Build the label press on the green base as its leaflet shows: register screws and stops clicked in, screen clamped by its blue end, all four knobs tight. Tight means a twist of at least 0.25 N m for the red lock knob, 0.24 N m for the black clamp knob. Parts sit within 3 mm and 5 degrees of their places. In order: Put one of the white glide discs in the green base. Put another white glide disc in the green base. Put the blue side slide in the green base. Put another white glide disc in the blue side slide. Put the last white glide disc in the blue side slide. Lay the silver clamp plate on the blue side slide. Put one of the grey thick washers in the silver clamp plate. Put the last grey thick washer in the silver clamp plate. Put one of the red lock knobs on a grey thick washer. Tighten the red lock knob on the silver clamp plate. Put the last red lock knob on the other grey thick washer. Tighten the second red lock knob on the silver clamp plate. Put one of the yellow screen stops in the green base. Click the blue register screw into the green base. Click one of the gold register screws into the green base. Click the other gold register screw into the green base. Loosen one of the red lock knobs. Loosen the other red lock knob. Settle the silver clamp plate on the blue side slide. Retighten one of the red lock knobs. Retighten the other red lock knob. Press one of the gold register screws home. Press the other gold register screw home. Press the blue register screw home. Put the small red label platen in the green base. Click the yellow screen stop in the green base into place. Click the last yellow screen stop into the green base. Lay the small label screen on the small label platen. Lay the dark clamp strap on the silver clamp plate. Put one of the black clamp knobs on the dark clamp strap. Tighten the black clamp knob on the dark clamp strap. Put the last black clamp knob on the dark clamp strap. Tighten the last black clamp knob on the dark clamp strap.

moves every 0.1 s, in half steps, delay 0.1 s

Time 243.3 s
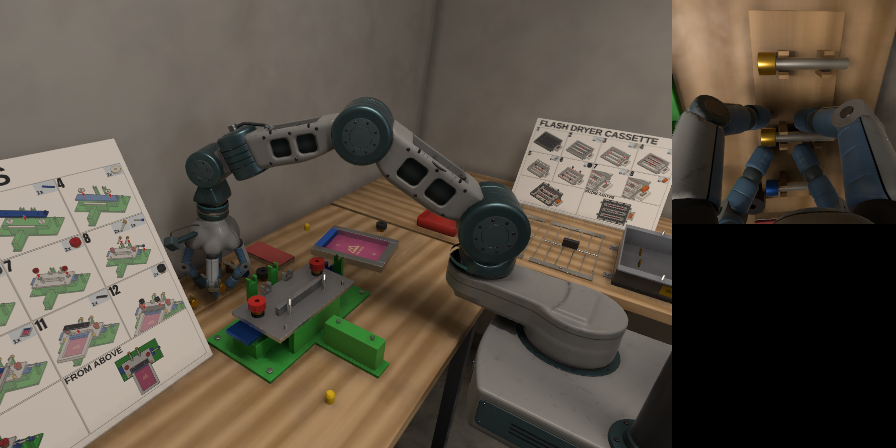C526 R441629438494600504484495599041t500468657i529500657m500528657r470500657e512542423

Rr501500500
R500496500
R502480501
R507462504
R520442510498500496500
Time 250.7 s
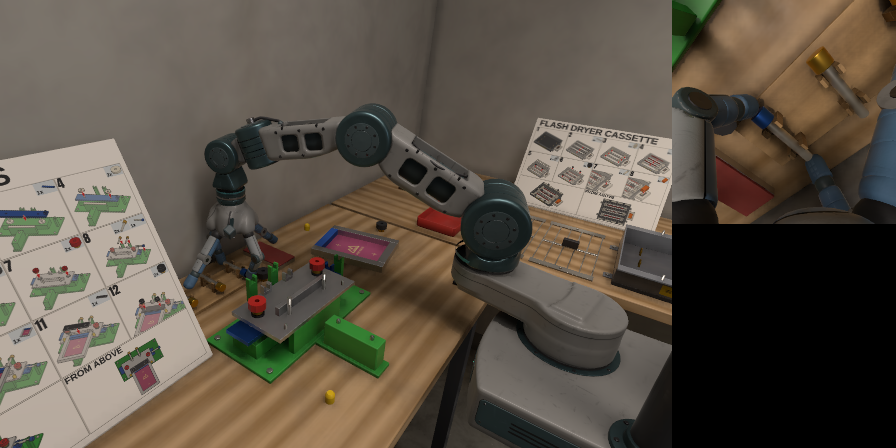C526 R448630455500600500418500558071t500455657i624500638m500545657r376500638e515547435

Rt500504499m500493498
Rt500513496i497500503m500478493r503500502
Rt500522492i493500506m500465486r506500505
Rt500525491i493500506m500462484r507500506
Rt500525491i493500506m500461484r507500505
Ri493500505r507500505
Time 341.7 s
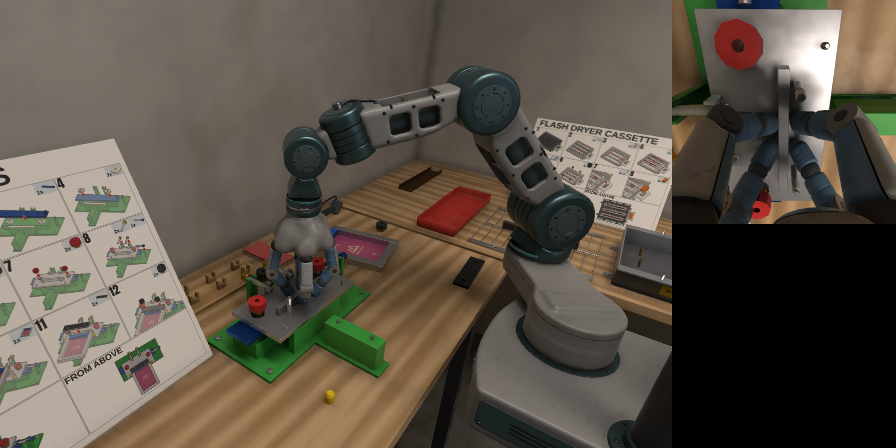C526 R489615413500600500517500401022t500480658i521500658m500521657r479500658e557528423

R500500500t500502499i499500500m500499500r501500500
Rt500509496i490500495m500490495r510500495
Rt500516492i481500489m500481489r520500489
hold
Rt500513493r517500490
hold
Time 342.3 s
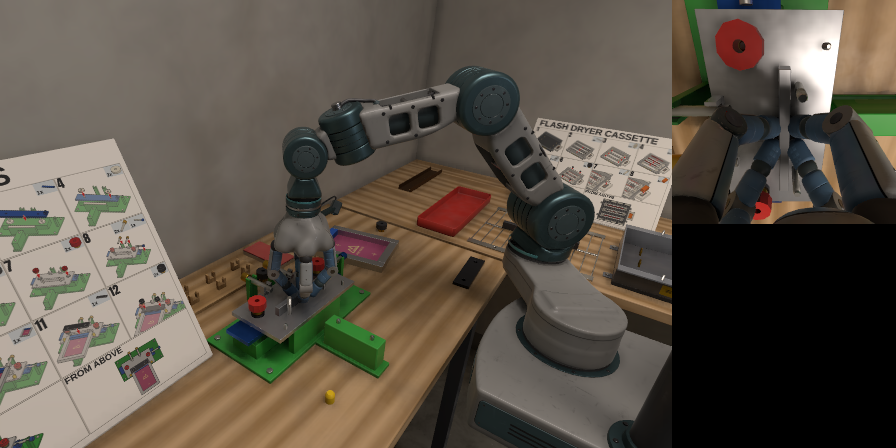C526 R489615413500600500517500401014t500484657i517500657m500517657r484500657e557528423

hold
R499498497t500512494
R499498497500498500500
Rt500513493i481500489m500482489r518500490
Rt500515492i479500488m500479488r520500488
Rt500516491i476500485m500477486r523500486
Rt500517490i475500484m500476485r524500485
Rt500517491i475500485
hold
hold
hold
R498496496
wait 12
R496496495
hold
hold
hold
hold
hold
hold
R497496493
hold
hold
hold
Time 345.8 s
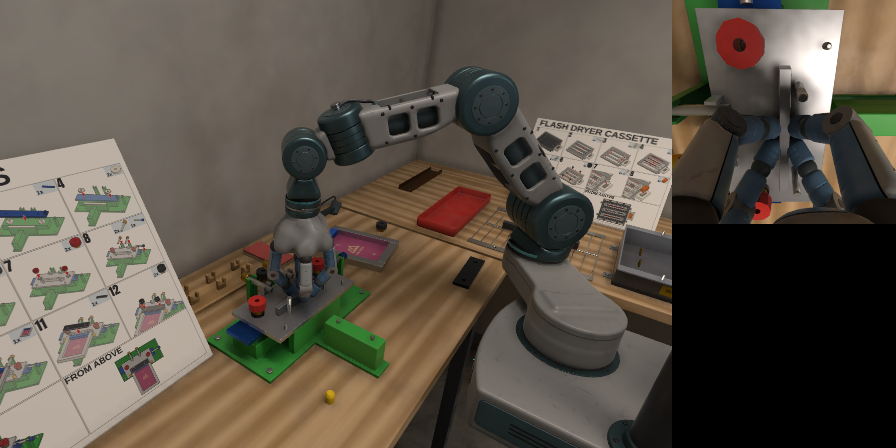C526 R488615413500600500517500401013t500484657i517500657m500516656r484500656e556528423

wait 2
Rt500516492i475500484m501476485r523500486
hold
Rm501476485
Rm501476485
Rm501476485
R495496492m501476485
Rm501476485
Rm501476485
Rm501476485
Rm501476485
Rm502476485
Rm502476485
Rm502476485
Rm502476485
Rm502476485
Rm502476485
R495496492m502476485
R494496491i474500484m502476485
Rm502476485
Rm502476485
Rm502476485
R495496492m502476485
Rm502476485
Rm502476485
Rm502476485
Rm502476485
Rm502476485
R499496494m502476485
R499496497t500512494i480500488m502481489r518500490
Rt500504498i493500497m501493497r506500497
Rt500499500i501500500m500501500r499500500
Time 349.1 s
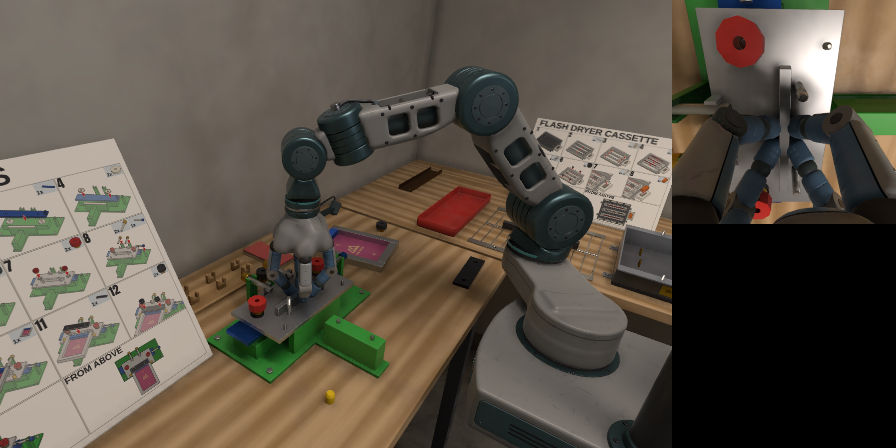C526 R488615413500600500517500401013t500484657i517500657m500516656r484500657e556528423

Rt500497500i503500500m500503500r497500500
Rt500495500i505500500m500505500r495500500
Rt500491500i509500500m500509500r491500500
Rt500491500m500509500r491500500
Rt500496500i504500500m500504500r495500500
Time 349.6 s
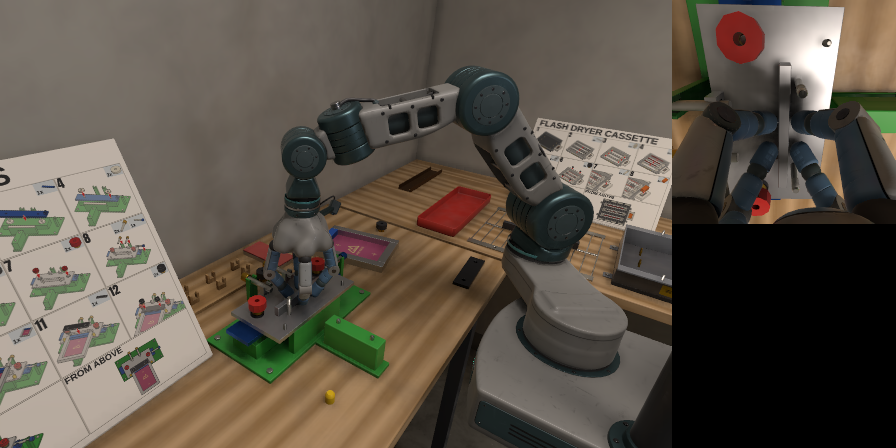C526 R488614413500600500518500402029t500476658i525500657m500524657r476500657e556528423

Rt500495500i505500500m500505500r494500500
Rt500496500m500504500
hold
Ri502500500
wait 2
R498478499500496500500
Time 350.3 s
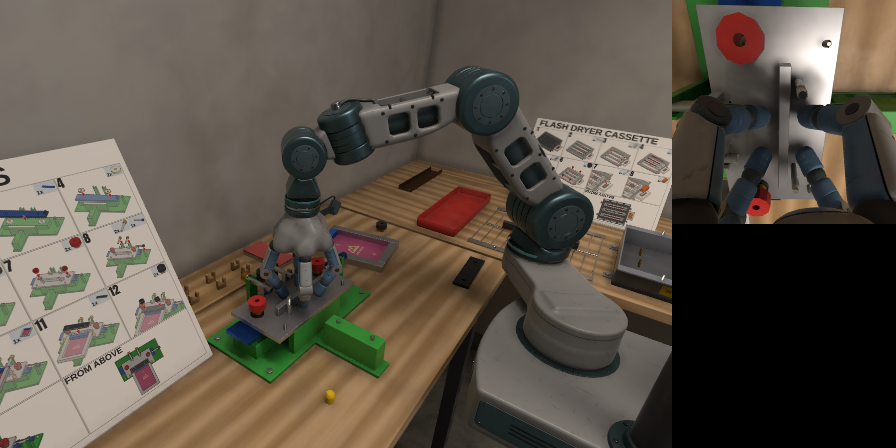C526 R488614413500600500518500402043t500469658i531500657m500531657r469500657e556528423

R493458496500486500500
R475450484500464500500
R453456470500440500500
R439470458500428500500
R436484456500428500500t500498500i502500500m500503500r498500500e439528477
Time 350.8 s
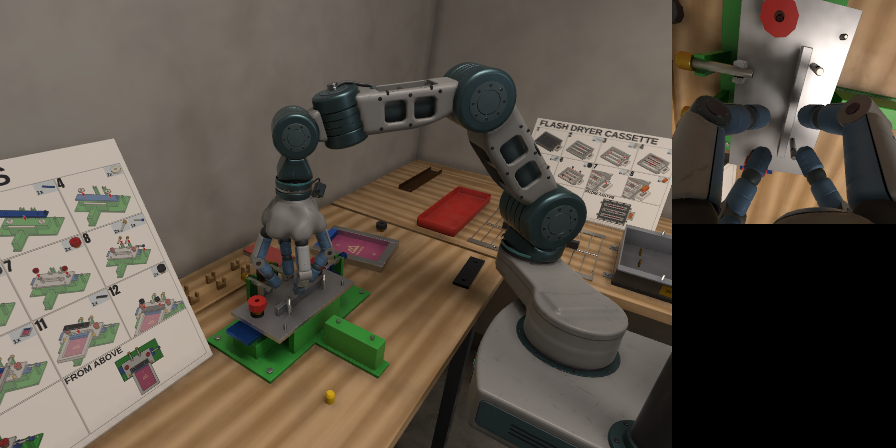C526 R483605409500600500542500409043t500469658i532500657m500531657r468500657e553527421

R442494460500450500500
R455498471502474501500
R475500484502490501500
hold
R500500500
